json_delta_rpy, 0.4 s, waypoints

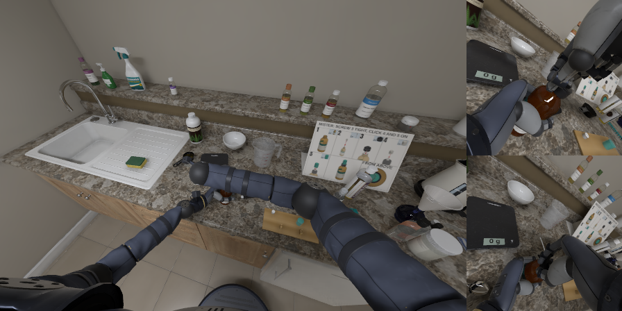R 514 102 1056, 4 -2 -100, 86 -51 4, 12, tips 16 33 123, 22 52 122, 6 67 125, -10 43 56, -22 42 51. L 516 66 977, 11 -94 -31, -99 -11 -1, 17, tips 15 -22 123, 22 -57 124, 4 -52 125, -12 -62 120, -27 -75 109. Base. Head 8 45. Camera 130 11 1616, 70 10 -71, 14 -99 0

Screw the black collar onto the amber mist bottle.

{"right": {"position": {"x": -0.9, "y": -0.8, "z": -1.1}, "rotation": {"roll": -0.1, "pitch": -0.1, "yaw": 0.5}, "grip": 0.20, "thumb": {"thumb_x": 0.2, "thumb_y": -4.7, "thumb_z": 0.0}, "index": {"index_x": 0.1, "index_y": 4.5, "index_z": 0.1}, "middle": {"middle_x": -0.8, "middle_y": 4.5, "middle_z": -0.1}, "ring": {"ring_x": -0.3, "ring_y": -0.6, "ring_z": 0.1}, "little": {"little_x": 0.7, "little_y": -0.8, "little_z": -0.1}}, "left": {"position": {"x": 3.4, "y": 4.4, "z": -1.0}, "rotation": {"roll": -0.3, "pitch": 0.7, "yaw": 0.0}, "grip": 0.02, "thumb": {"thumb_x": 3.4, "thumb_y": -26.5, "thumb_z": -6.7}, "index": {"index_x": -1.6, "index_y": 14.4, "index_z": -5.0}, "middle": {"middle_x": 0.5, "middle_y": 3.7, "middle_z": -1.8}, "ring": {"ring_x": -0.4, "ring_y": 3.5, "ring_z": -1.2}, "little": {"little_x": 0.0, "little_y": 3.1, "little_z": 0.0}}, "head": {"pan": -0.1, "tilt": 0.0}}
